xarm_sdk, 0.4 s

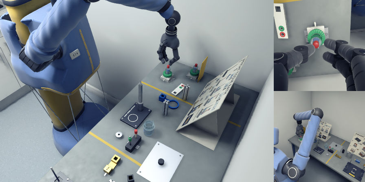R 650 164 128, -1 0 -100, -95 33 1, 16, tips 0 -20 177, 15 18 178, -15 18 178. Base. Camera 956 -851 899, -32 64 -70, 90 44 -1
arm.set_servo_cartesian([650.2, 163.8, 127.9, 179.5, 0.0, -109.0])
arm.set_gripper_position(91)
arm.move_thumb(0.0, -20.4, 176.6)
arm.move_index(15.2, 18.5, 178.2)
arm.move_middle(-15.2, 18.4, 177.8)
base.move(0.0, 0.0, 0.0)

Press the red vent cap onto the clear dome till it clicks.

arm.set_servo_cartesian([635.8, 168.5, 115.0, 179.4, -0.1, -109.0])
arm.move_thumb(0.0, -20.2, 176.7)
arm.move_index(15.2, 18.3, 178.3)
arm.move_middle(-15.2, 18.2, 177.8)
base.move(0.0, 0.1, 0.0)
